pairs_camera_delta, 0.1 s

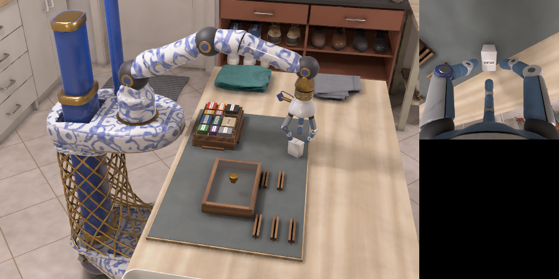R 303 -14 1734, 0 83 55, 96 -15 24, 45, tips 0 -30 146, 26 15 146, -27 15 146. Base. Camera 1038, 0 -83 -55

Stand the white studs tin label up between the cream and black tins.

position x=-1 y=+3 z=+2 thumb thumb_x=+0 thumb_y=+0 thumb_z=+0 index index_x=+0 index_y=+0 index_z=+0 middle middle_x=+0 middle_y=+0 middle_z=+0 | base forward=+0 left=+0 turn_left=+0.0
